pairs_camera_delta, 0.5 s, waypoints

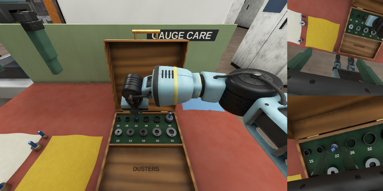R -36 86 536, 0 55 84, 100 1 -1, 31. L -231 -56 205, 0 75 66, 100 0 0, 110. Base. Head 0 41. Camera 517, 0 -75 -66

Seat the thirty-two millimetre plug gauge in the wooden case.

R: position x=+80 y=-4 z=-56 rotation rx=-0.1 ry=+0.0 rz=-0.1 | L: position x=+1 y=-1 z=+0 | base forward=-1 left=+0 turn_left=+0.0
